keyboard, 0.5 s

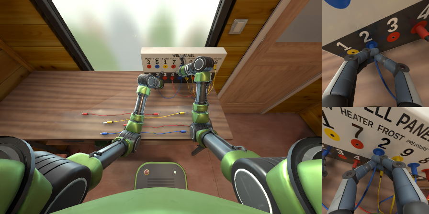R 145 466 630, 1 56 83, 89 -38 24, 0, tips 0 -5 144, 12 0 144, -12 8 147. L -22 572 630, -1 56 83, 89 38 -25, 0, tips 0 5 143, 12 0 143, -12 -8 146. Base. Head 0 56. Camera 639, 0 83 56, 100 0 0

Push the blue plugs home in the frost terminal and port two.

R> f1 s13 L> f2 s13 middle 0 1 0 B 2 0 0.0
